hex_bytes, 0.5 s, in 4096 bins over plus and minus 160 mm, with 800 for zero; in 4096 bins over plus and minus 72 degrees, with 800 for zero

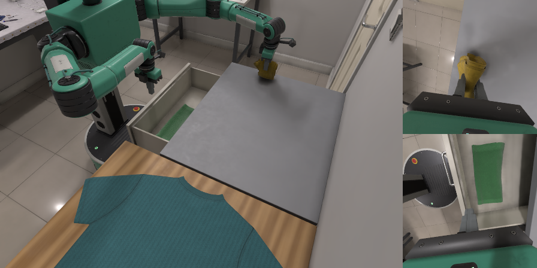R -228 709 885, -1 100 0, 88 1 -47, 0. L 318 690 1052, 7 98 16, -39 18 -90, 18. Base. Camera 1531, 0 75 66, 100 0 0

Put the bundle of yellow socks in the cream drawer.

800800800800800800FFF38E9E65877C3856B6AE12800800800
